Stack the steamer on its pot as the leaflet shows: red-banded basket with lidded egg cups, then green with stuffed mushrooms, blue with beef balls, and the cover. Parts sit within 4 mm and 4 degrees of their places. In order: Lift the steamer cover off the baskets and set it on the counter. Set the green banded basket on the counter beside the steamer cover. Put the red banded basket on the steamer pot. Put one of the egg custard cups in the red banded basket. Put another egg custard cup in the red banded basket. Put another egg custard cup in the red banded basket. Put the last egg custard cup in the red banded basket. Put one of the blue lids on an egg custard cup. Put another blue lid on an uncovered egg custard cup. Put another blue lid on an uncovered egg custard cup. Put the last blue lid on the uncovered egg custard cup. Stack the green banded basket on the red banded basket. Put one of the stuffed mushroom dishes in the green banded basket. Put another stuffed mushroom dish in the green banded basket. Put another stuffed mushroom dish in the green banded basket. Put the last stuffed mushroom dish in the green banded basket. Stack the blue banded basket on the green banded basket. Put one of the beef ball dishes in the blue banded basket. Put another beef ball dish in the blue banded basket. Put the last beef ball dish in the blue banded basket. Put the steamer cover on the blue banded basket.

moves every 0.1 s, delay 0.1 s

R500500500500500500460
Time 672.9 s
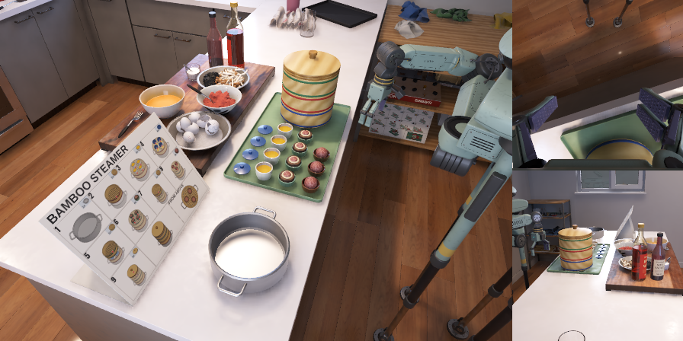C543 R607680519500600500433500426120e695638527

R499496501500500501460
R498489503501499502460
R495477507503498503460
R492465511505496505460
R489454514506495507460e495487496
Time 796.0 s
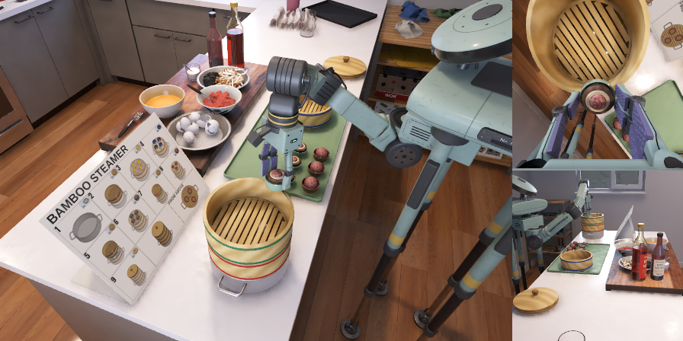C543 R507638393497600491444505583057e542621470

R493521482505500499500
R495531491506500498500
R497533496505500498500
R498529499
R499521500
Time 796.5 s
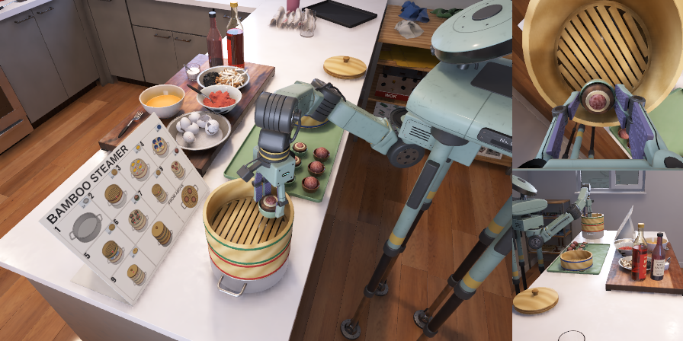C543 R504649383499600499445500583057e540626458

R500513501501500500510
R500505500500500500509
hold
hold
hold
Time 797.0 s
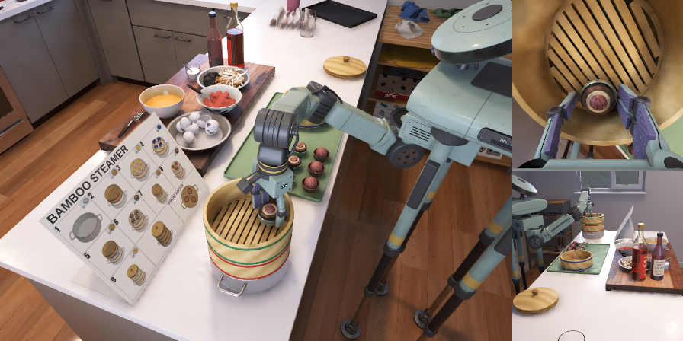C543 R504656383499600500445500583066e538628460

hold
R500494500
R501486500500499500500
R501474501498498501500
R501467502497496502500
R501471506496492503500
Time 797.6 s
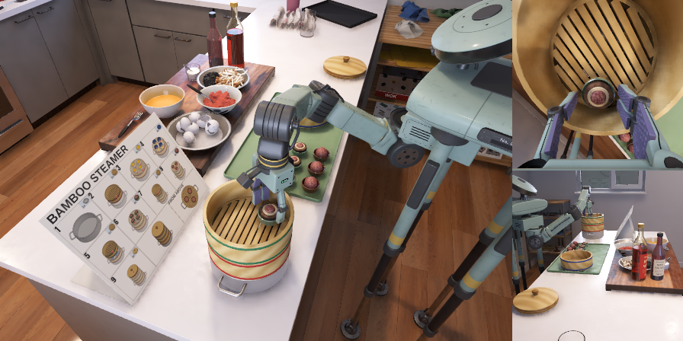C543 R504650383499600499443501582066e539626459

R502481508497487503504
R503492512498484503500
R504497516500483502500
R506499523501481501500
R507500528500481501500
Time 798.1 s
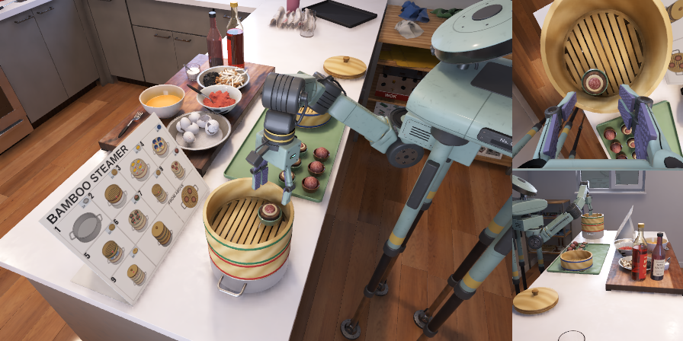C543 R505641388495600494426501568070e541623465

R508501531499484501500
R508504533499486500500
R510510538499487500500
R511518543498487500500e498522550
R512523546498488500500
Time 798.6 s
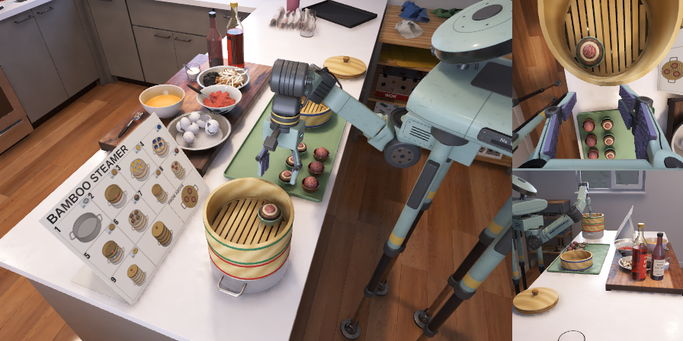C543 R510643405495599491410499544070e541626484

R512526547498488500500
R513527547498488500500e512523553
R513527547498489499500e519519553
R512527547499489499500e525515551
R512528547499489499500e531514551
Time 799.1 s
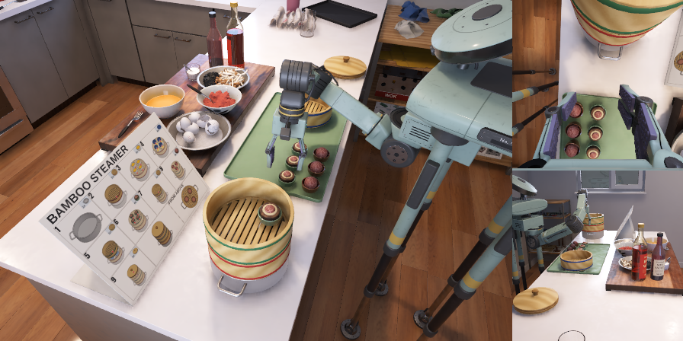C543 R516656428496599486403499524070e546639512

R512527546498489499500e536510547
R512527546498489499500e536515544
R512526545498489500500e538516540
R512527546499489500500e542513537
R512524543499490499500e542509531
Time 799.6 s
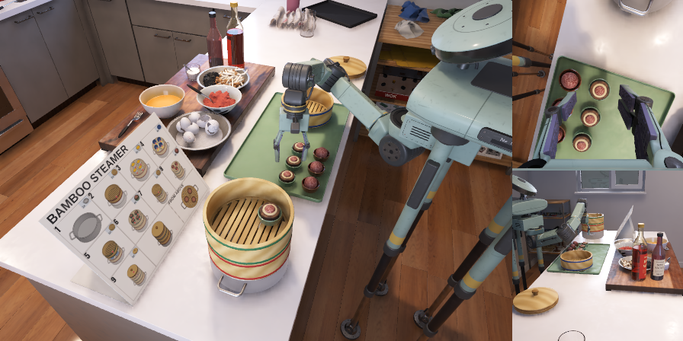C543 R523670452499598481400499504070e564646536

R511521538499491499500e534515525
R507515526499493499500e523512516
R503509514e514503508
R502504506500498500500e510494503
R501502504e509492502
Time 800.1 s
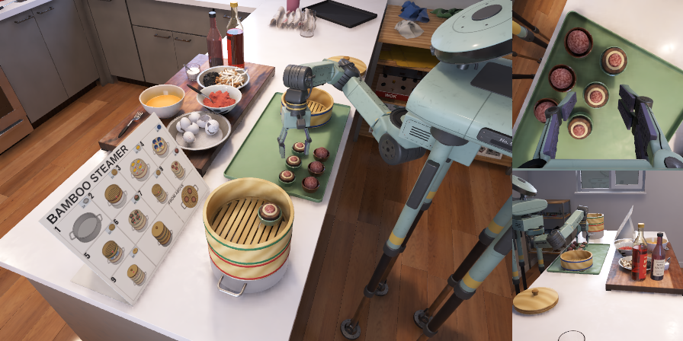C543 R528679468502598479400500490070e580652546

R501501503
R500501502
hold
hold
R500505500
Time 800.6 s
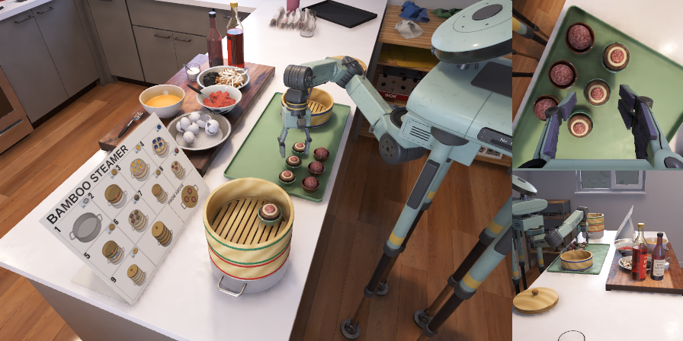C543 R528680470502598479401500489070e582650547

R500510500
R500518500
R500522501
R501520501
R500514501500500500480
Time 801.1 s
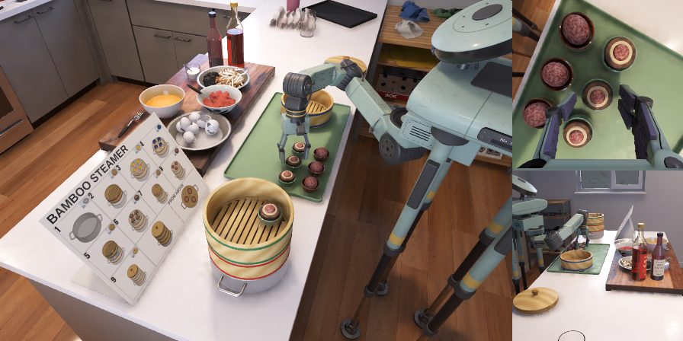C543 R528688470502598479401500489070e583653548

R500508500
hold
R500501500
hold
hold
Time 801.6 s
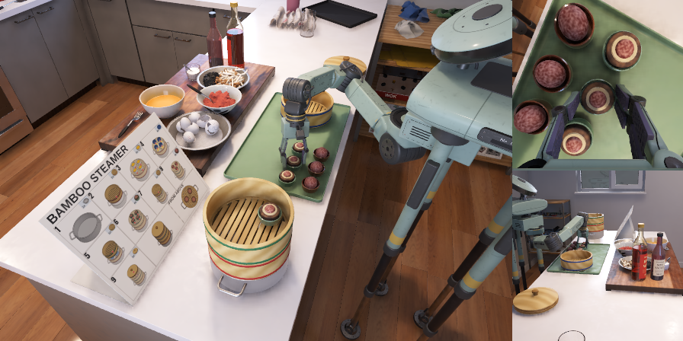C543 R528691470502598479401500489058e583655549

R500499500500500500492
R500495500
R500490500
R500487500
R500487500
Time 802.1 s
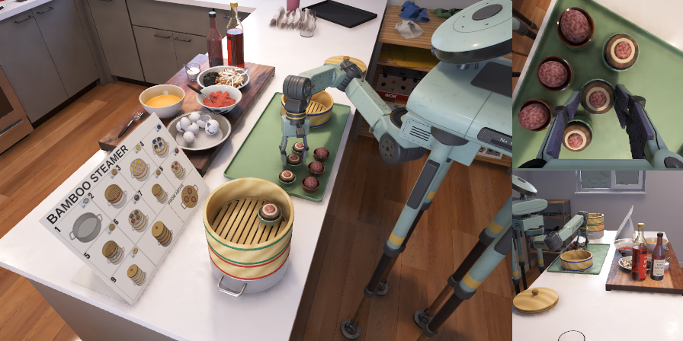C543 R528688470502598479401500489057e583654549

R500491500
hold
hold
hold
R499497495
R497492489
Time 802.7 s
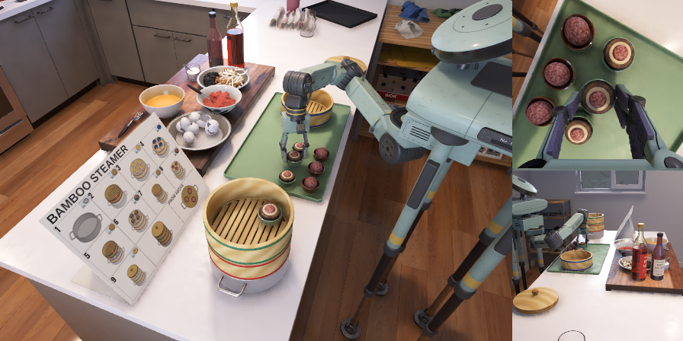C543 R528685470502598479401500489057e583652548

R494484479
R491477470
R489472462
R488469458
R488468458
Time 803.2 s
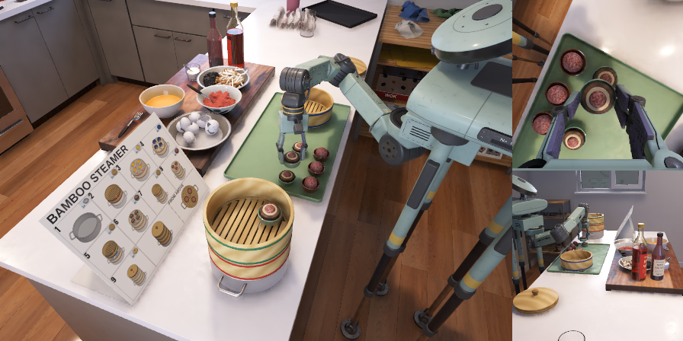C543 R524675456503598480401500489057e573644540

R488468457
R488468457e470482463
R488468456e467489460
R487468457
R487468457
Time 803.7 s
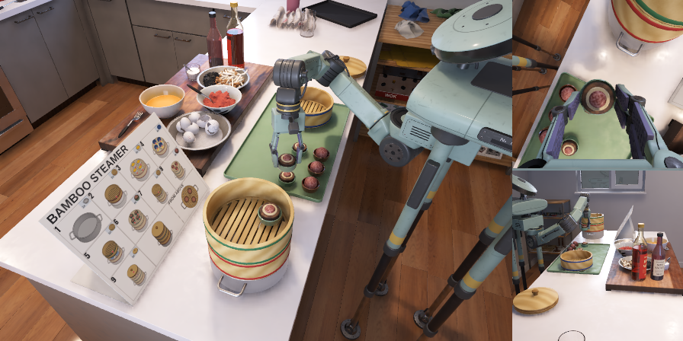C543 R517658434503598480401500489057e557633522

R488468457e476490453
R489469457500499501500e477494451
R487473456
R487474454
R486479451
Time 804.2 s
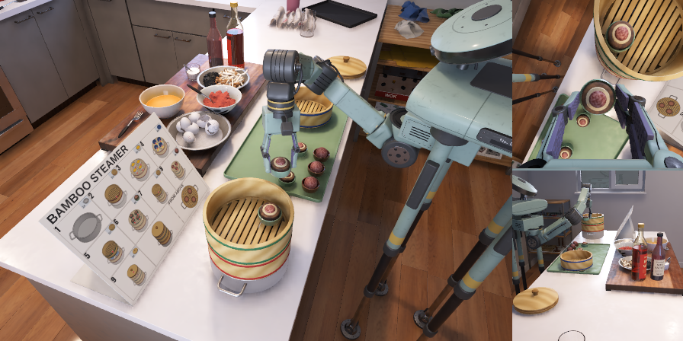C543 R510642411503598480401501488057e545626497

R485485450
R485495449
R485504448
R485514450
R485522452
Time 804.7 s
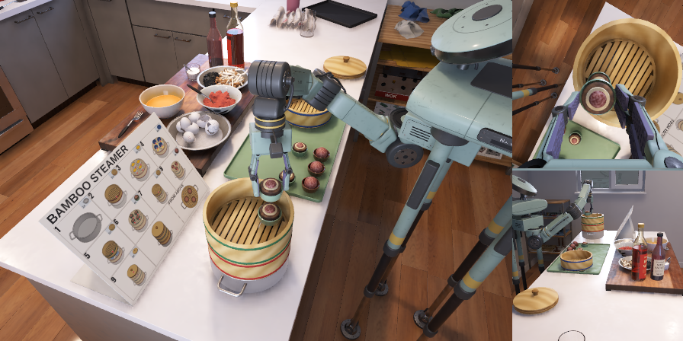C543 R503638385503598480401501488057e541622468

R486529457
R488532463
R492529475
R495524485
R497517494
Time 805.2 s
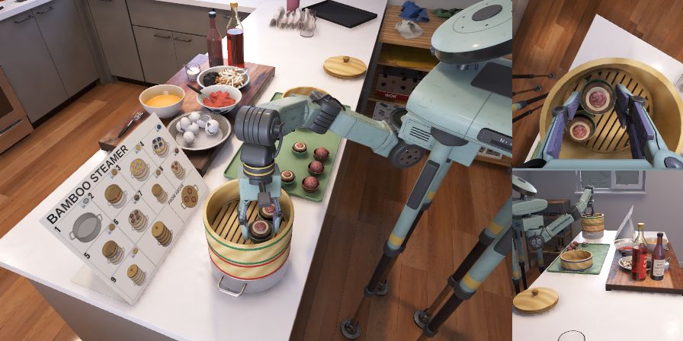C543 R497652367503598480401500488057e539629449

R498512498499500500510
R499506501499500500508
hold
R500500500
hold
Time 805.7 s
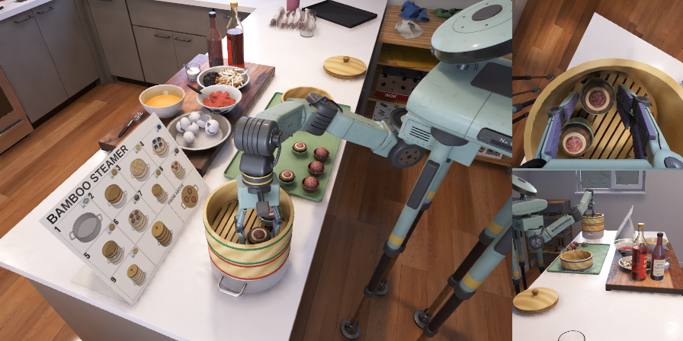C543 R497656366502598479401500488065e538632450

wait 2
R500494501
R500486502
R503474508501499500500
R506467517501498500500
R510471532502496500500
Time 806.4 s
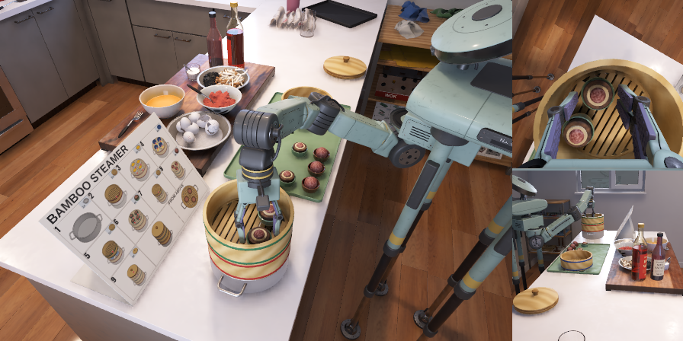C543 R497650367503598479401500488065e539629449

R512481545502495500505
R515490554503494500500
R517495556503494500500
R517499556503494500500
R517502556503494500500
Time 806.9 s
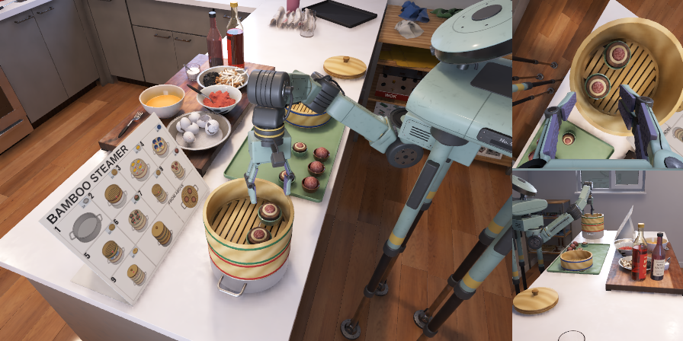C543 R504641389503599483402499479070e541624469

R516507556503494500500
R516513553503494500500
R515518552504494500500
R516522552503494499500
R516523551503494499500
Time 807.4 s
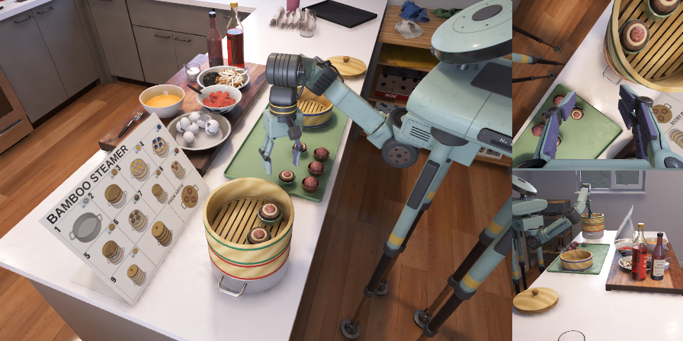C543 R513646417502599488405499469070e545626497

R515524551503495500500
R515525550503495500500
R515526551503494500500
R515525550503494500500e531511543
R515525551503494500500e538507543
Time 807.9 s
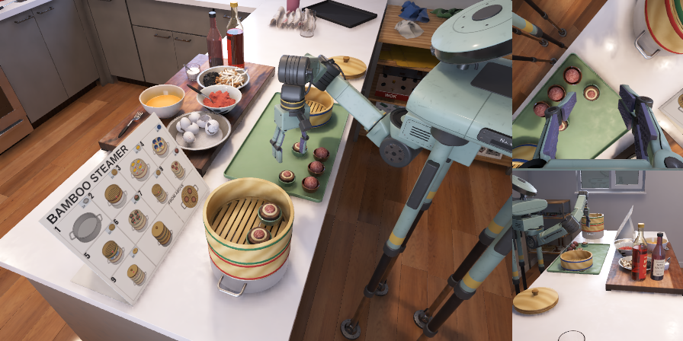C543 R521658443502600493408499460070e554637521

R516524551503495500500e544503540
R515525551502495500500e544508537
R515525550502495501500e548506533
R515524549502494501500e548509530
R514522546503495501500e548504523
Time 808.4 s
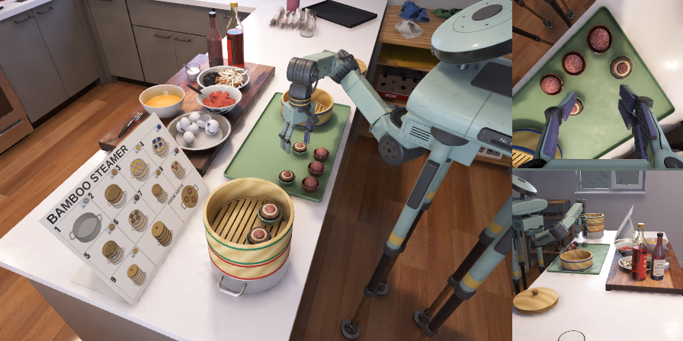C543 R529671469501600496413499451070e577640541

R512520541502496500500e542507519
R509514530502497500500
R505508517501498500500
R502504507e508500502
R501502504501499500500e508493500
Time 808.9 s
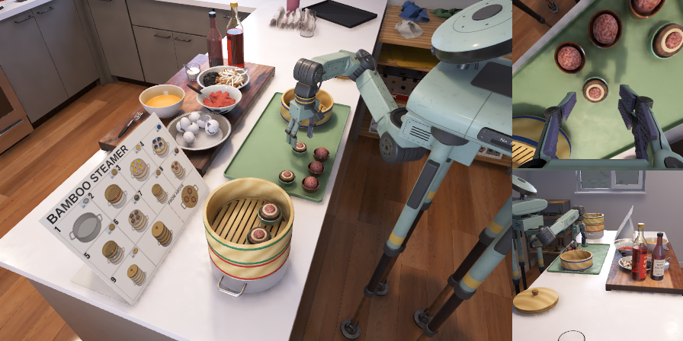C543 R535679486500600499416500446070e594645550

R501501503e508489498
Re507490498
hold
hold
hold
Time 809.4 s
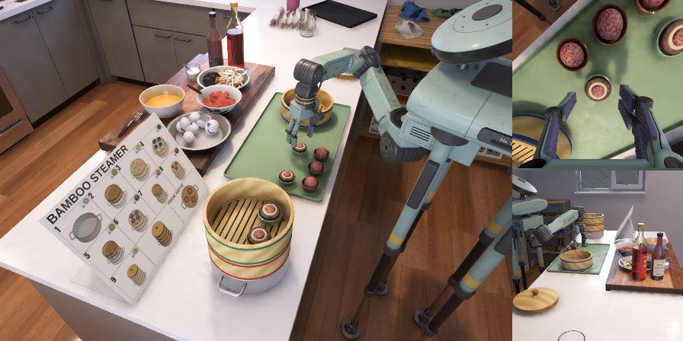C543 R535680488500600500417500445070e598641549

R500504500
R500510500
R500518500
R500522500
R500520499
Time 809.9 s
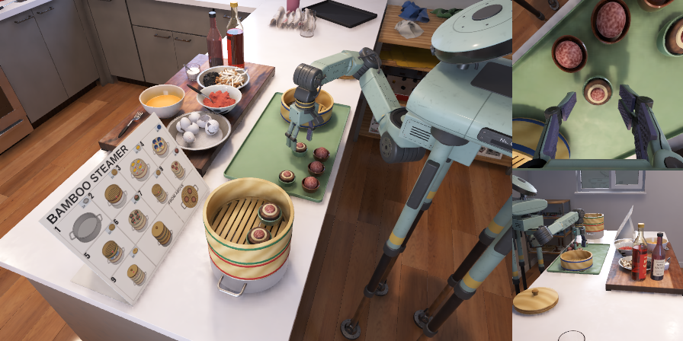C543 R535685488500600500417500445070e598643550

R500514499500500500480
R500507500
R500503500
R500501500
hold
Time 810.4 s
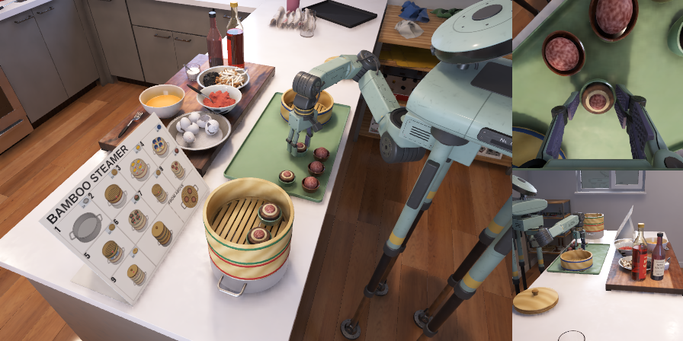C543 R535690488500600500417500445058e598646551

hold
R500500500500500500492
R500495500
R501490500
R501486500
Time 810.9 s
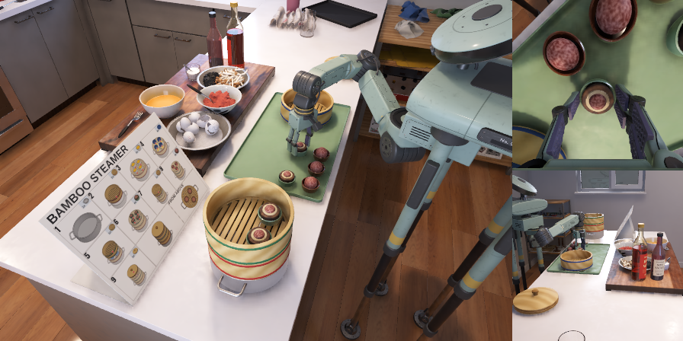C543 R535689487500600500417500445057e598645551

R500487500
R499492500
hold
R500499500
hold
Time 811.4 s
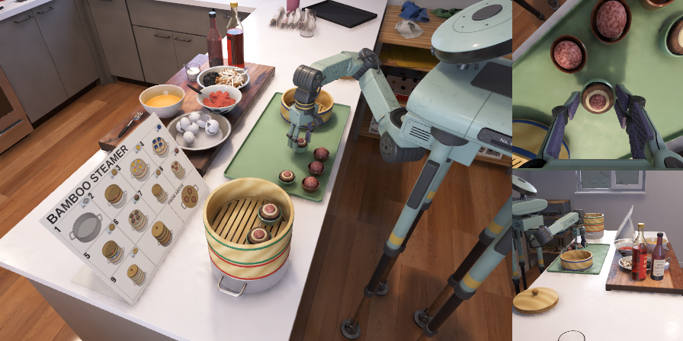C543 R535685488500600500417500445057e598643550

hold
hold
R497497495
R494493488
R488486477
R484480467
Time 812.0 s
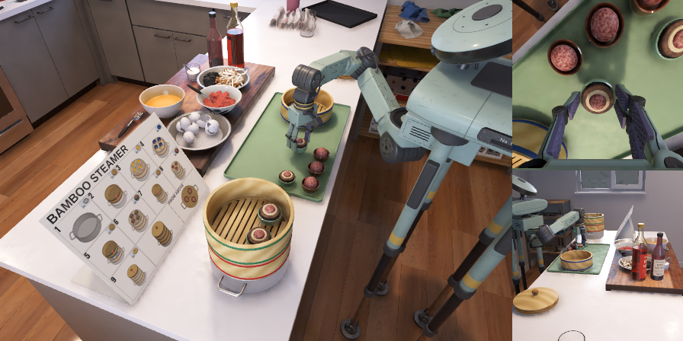C543 R534683484500600500417501445057e595642549

R480476459
R478473455
R477472454e455486468
R477472454499500501500e457489466
R477473455e461488463
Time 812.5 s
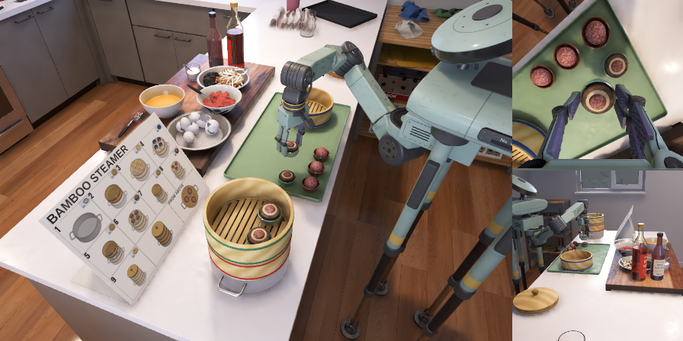C543 R523670463501600500417501445057e575631535

R477472454e459493459
R477473454e462495458
R477474454
R477473454
R478473455e475492450
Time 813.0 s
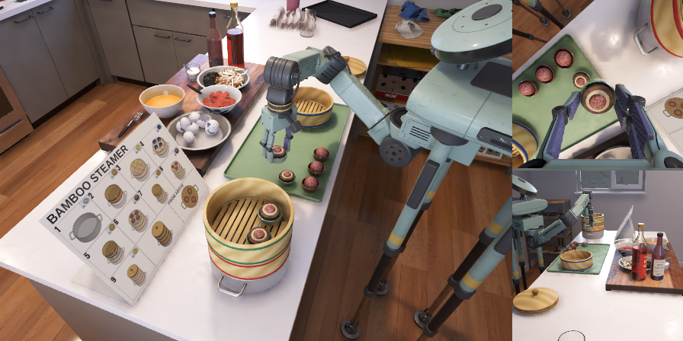C543 R510656439501600500417501445057e555626514

R477472455499500502500e475498448
R477474454497500503500e481497449
R476473452495500504500
R476475452493500505500
R475482451494500506500
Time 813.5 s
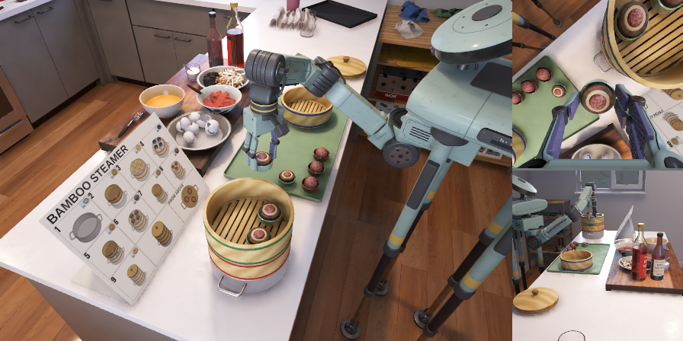C543 R498641415498600495417496445057e544623487

R474490451496500505500
R477499454
R480509461501500501500
R486523475505500498500
R491533487507500496500
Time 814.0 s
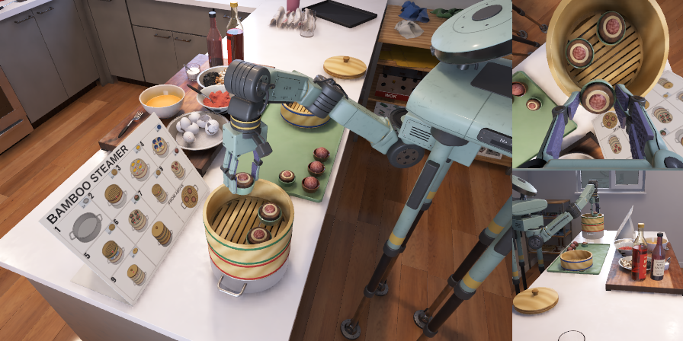C543 R487640393495600493417491445057e541623459

R495536495506500496500
R498531498503500497500
R500521500
R500512501501500500510
R500505500500500500509
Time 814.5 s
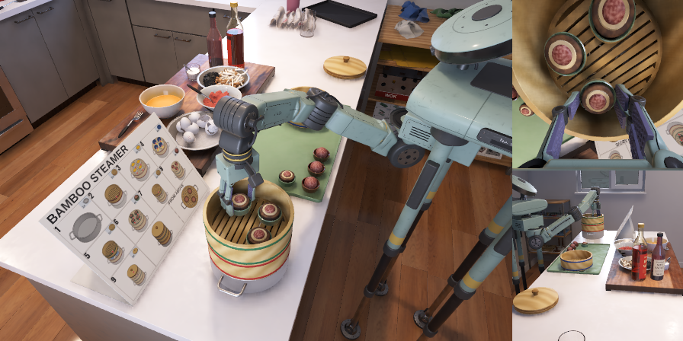C543 R485655391500600500417500445057e538630454

hold
hold
hold
hold
R500493500
R500485500
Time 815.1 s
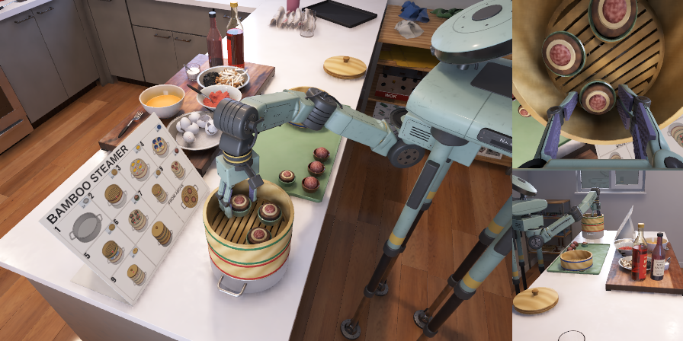C543 R485655391500600500417500445066e537630455

R501472501498499503500
R502464503495498505500
R506465511495494506500
R511475518497489506504
R514487525500485505500
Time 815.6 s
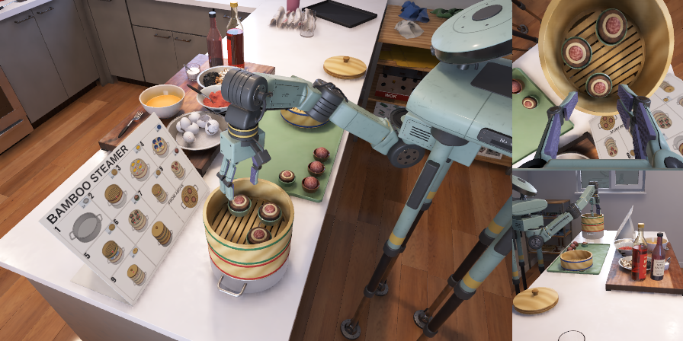C543 R487641393493600494420491440066e541624456

R517494530502482504500
R518500531503481503500
R518501530504481503500
R517503529505481502500
R517506529506481501500
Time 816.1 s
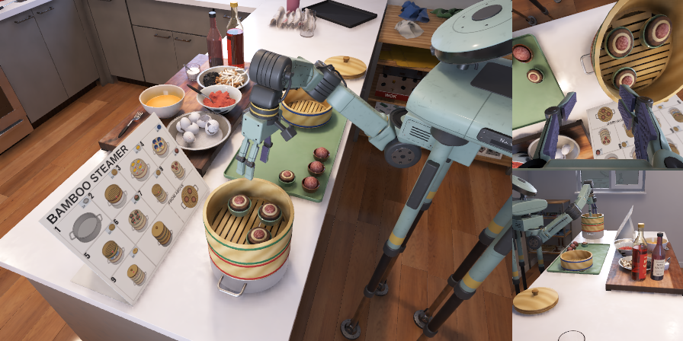C543 R496638408487599495444489418070e543621478

R516512529508482500500
R516519528509482500500
R516526527507482501500
R517531529505482502500
R517534531503481502500
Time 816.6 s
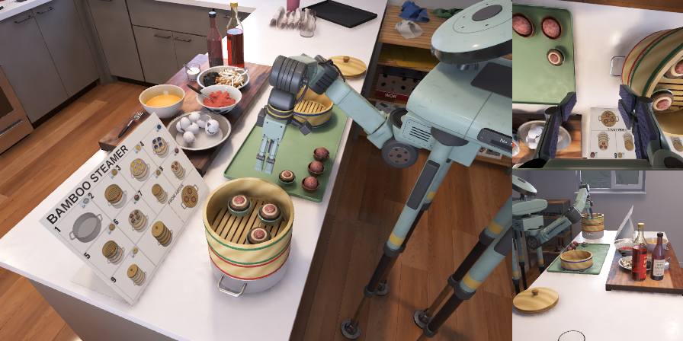C543 R504647422484599503474498404070e545624494

R518535530501481502500
R518535530500481503500
R517534529500481503500
R518535530500480503500e520525545
R517533529500481503500e526521543
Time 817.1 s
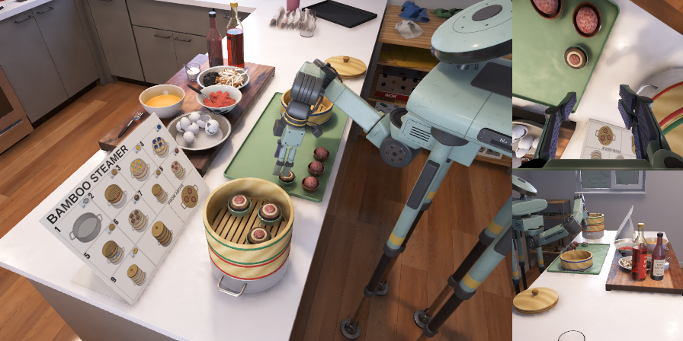C543 R513664436478598499505500400070e550638517

R517531528500482503500e532515541
R515527524499485502500e529517534
R510519517499489501500
R506511510499494500500
R502505504500497500500
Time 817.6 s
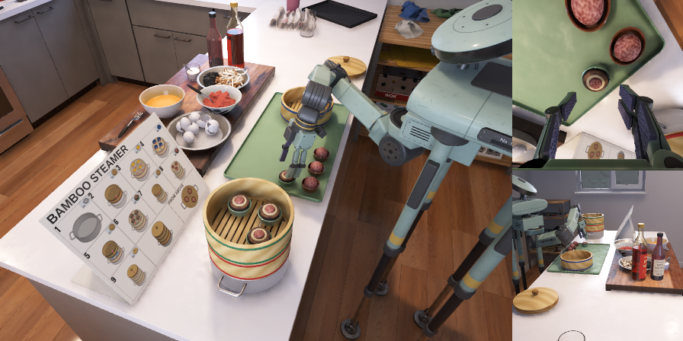C543 R521679449474596490534500406070e564648536

R501503502
R501502502
hold
hold
R500500500500499500500
hold
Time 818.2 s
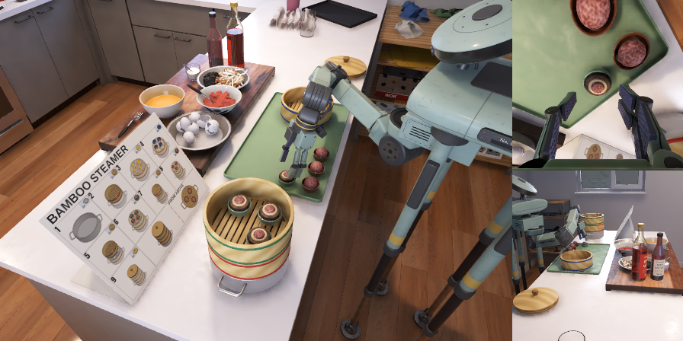C543 R522680450474596490536500407070e565650538

hold
R500505500
R500510500
R500518500
R500522499
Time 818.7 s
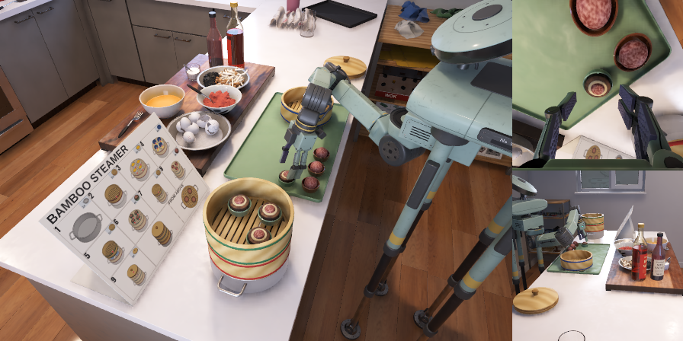C543 R522682450474596490536500407070e565651538

R500520499
R501514500500500500480
R500508500
hold
R500501500
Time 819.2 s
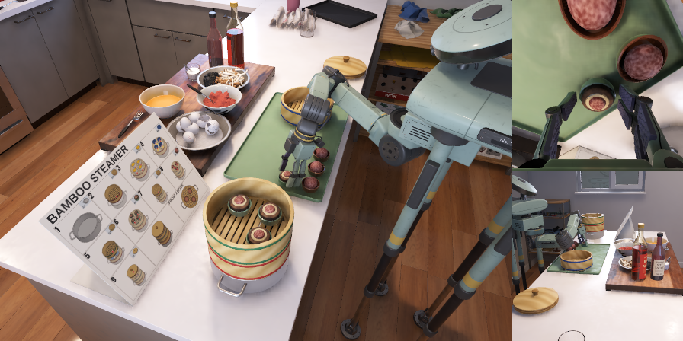C543 R522690450474596490536500407067e565655539

hold
hold
R500500500
R500495500500500500493
R500490500
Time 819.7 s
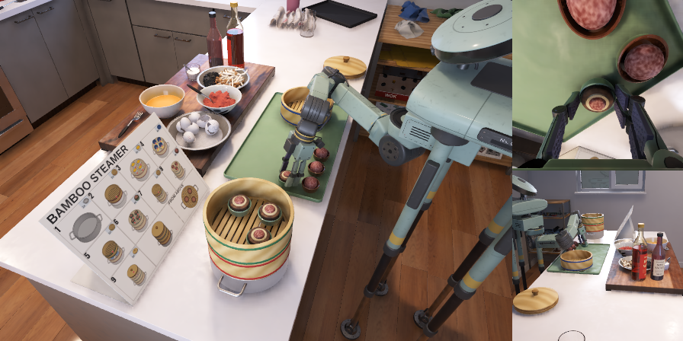C543 R522690450474596490536500407056e565656539

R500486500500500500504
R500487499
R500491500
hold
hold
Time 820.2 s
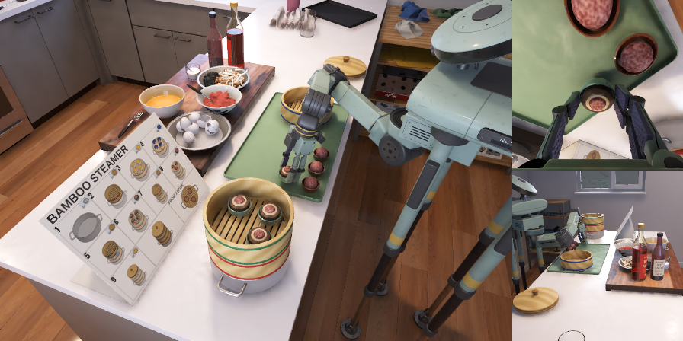C543 R522685450474596490536500407056e565653538

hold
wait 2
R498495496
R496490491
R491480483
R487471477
